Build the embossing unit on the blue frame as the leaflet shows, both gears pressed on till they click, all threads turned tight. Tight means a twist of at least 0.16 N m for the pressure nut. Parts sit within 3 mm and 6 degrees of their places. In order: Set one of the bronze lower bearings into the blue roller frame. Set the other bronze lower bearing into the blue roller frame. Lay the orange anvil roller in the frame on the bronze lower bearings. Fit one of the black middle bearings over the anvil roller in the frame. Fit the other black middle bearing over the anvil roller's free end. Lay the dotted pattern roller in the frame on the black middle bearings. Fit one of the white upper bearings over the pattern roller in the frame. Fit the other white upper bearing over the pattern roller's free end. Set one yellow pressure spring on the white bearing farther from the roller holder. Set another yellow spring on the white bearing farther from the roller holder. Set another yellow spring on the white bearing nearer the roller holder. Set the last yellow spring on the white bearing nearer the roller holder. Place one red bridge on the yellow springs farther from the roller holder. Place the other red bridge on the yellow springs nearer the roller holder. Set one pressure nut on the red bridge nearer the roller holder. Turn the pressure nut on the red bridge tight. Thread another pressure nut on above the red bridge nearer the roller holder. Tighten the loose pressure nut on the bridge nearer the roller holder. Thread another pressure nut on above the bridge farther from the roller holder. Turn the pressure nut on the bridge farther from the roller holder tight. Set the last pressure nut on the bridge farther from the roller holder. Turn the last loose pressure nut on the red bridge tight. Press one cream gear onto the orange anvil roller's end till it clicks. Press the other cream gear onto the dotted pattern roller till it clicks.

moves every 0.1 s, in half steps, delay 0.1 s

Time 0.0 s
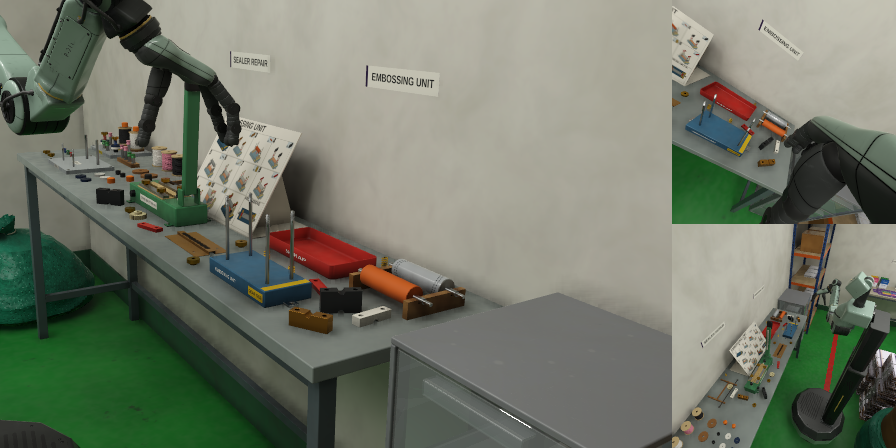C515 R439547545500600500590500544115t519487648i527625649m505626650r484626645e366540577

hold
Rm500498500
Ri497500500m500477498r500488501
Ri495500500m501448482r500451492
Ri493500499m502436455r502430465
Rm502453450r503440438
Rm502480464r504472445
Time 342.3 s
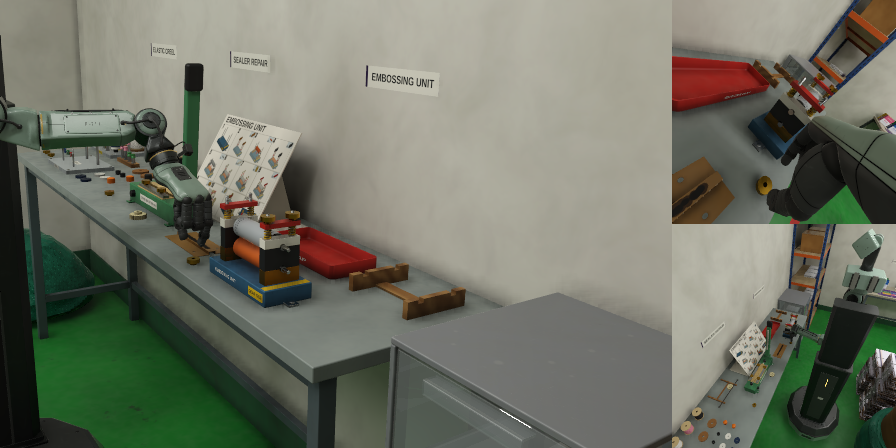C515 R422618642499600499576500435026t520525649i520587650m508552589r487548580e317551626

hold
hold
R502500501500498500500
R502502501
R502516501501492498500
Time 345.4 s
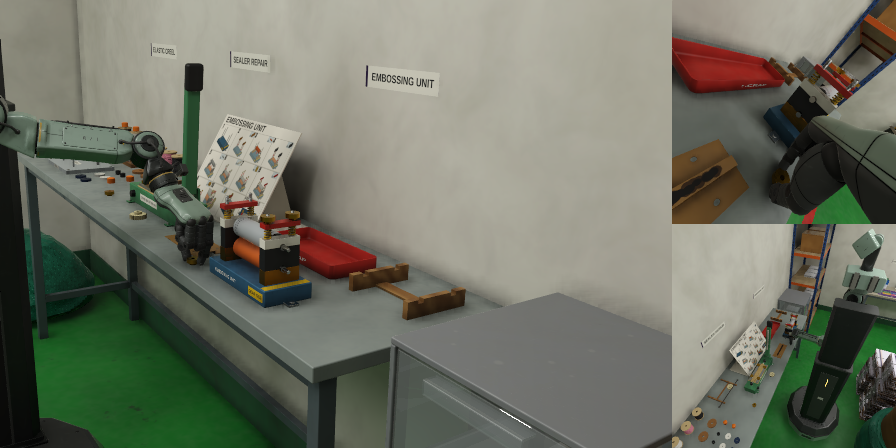C515 R423630642501600500582499442011t519533649i521575650m508553580r487549572e317551626

R500478500m500500497r500501497
R502458501
R510436502500498500500m500501498r500501498
R522418505500496500500
R535412509503492499500m500501499r500501499
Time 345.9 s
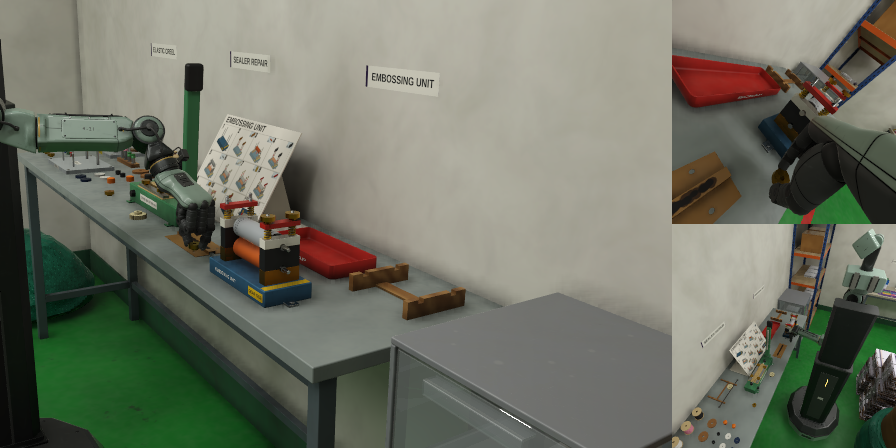C515 R424619642501600500582499443012t519533649i521575650m508553576r487550568e316551625

R547414512503490497500
R552416512502490495500
R552416510501488494500
R555416505501488494500
R558418498502490496500
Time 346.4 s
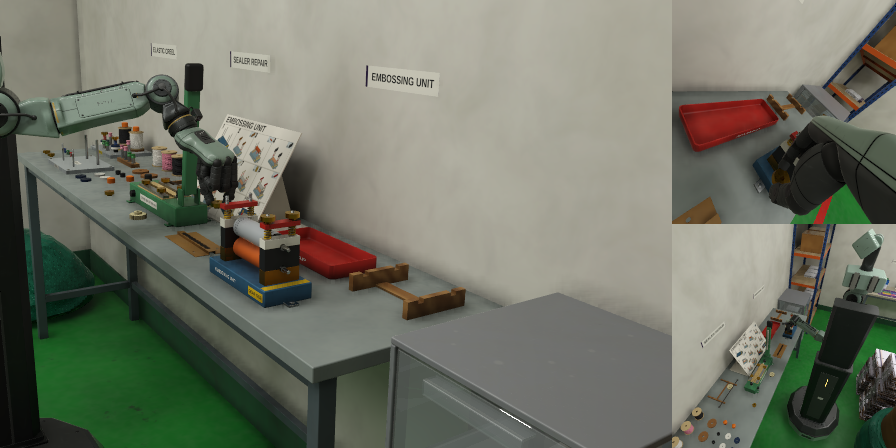C515 R438595646505600502587497452012t519533649i521575650m508554576r487551568e324550628

R559430485500492500500
R560446470497494501500
R555470456496496505500
R545490452497498507500
R529508465498500505500
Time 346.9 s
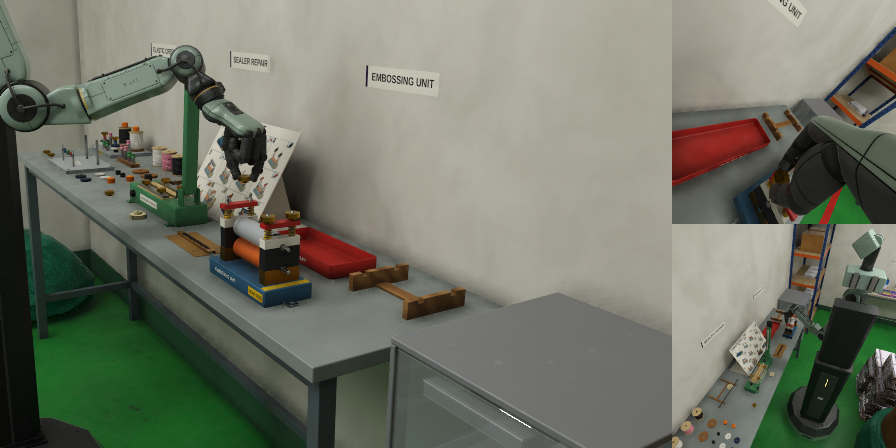C515 R454580638503600501590498457012t519533649i521575650m508554576r487551568e340547630

R513516480498500504500
R504510491
R499502497
hold
hold
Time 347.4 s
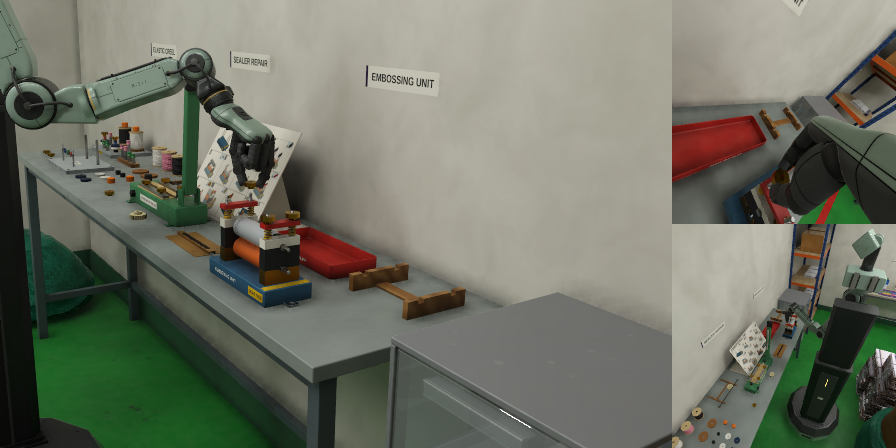C515 R456583634500600501590500457012t519533649i521575650m508554576r487551568e344545629

R500502500
R500504500
R497508501
R497510501
R499510502
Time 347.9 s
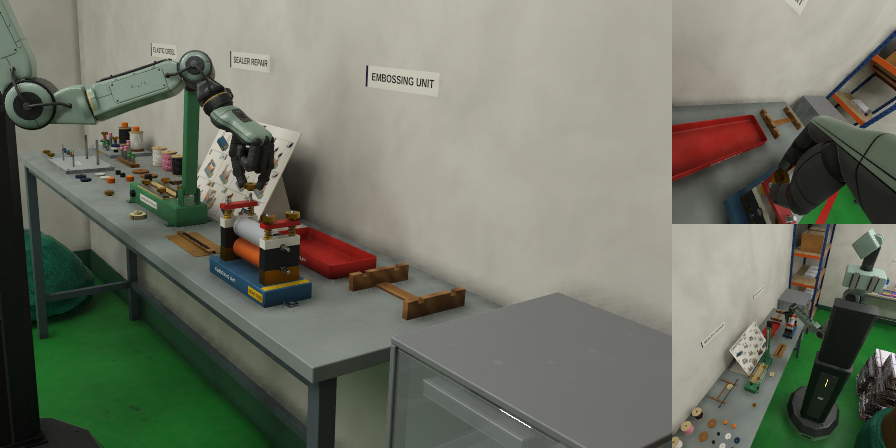C515 R456584634500600500590500457012t519533649i521575650m508554576r487551568e344545629

R500510500
R500510500
R500510500
R500510500
R500510500t503513496i502488496
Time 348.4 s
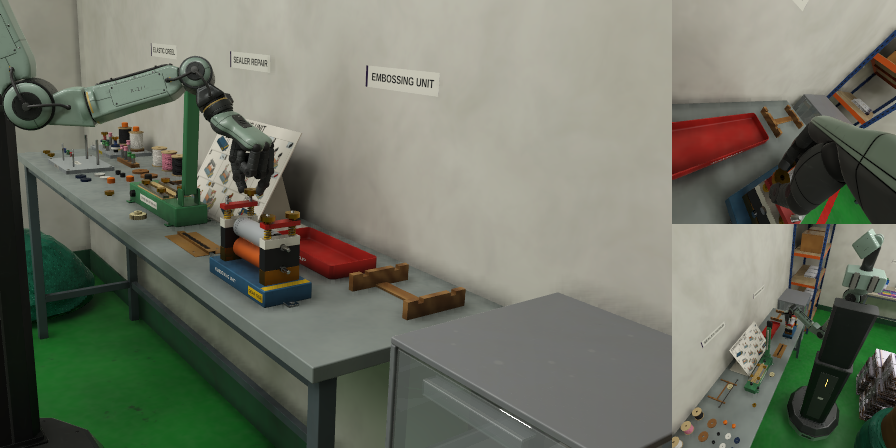C515 R456587634500600500590500457012t519533649i521575650m508554576r487551568e343545629

R500508500
R499506502
R499504502
hold
hold
R501502503500528500500
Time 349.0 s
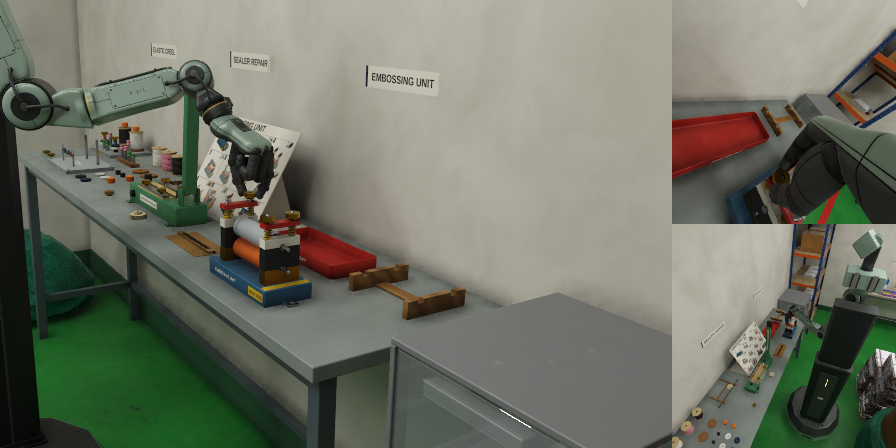C515 R456589634501600500590499457012t520534648i521575650m508554576r487551568e343546629

R501502503500556500500
R501502503500564500500t501511498i501489497
R499502502500546500500t501505499i501495499
R499502502499520502500t501500500i501500500
R499500502t501499500i500501500
